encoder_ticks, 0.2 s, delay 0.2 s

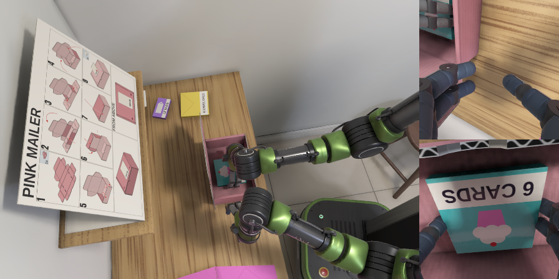R joints -16 20 70 -40 -83 -82, 627 -139 843, 17 5 -98, -24 97 0, 96, tips 0 -55 145, 12 58 147, -12 58 147. L joints -18 18 91 -19 -110 -57, 601 59 949, 31 -34 -89, -25 87 -42, 30, tips 0 24 145, 12 -23 147, -12 -23 146. Torso joints 699. Base. Camera 603 267 1966, 9 -42 -90, -99 -10 -5
1865,2280,2839,1587,1099,1119,96,0,-55,145,12,58,147,-12,58,147,1848,2258,3089,1827,797,1405,30,0,24,145,12,-23,147,-12,-23,146,699,0,0,2048

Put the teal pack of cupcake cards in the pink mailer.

1866,2281,2835,1587,1102,1121,99,0,-58,145,12,60,147,-12,61,147,1847,2258,3090,1826,797,1405,30,0,24,145,12,-23,147,-12,-23,147,699,0,0,2048
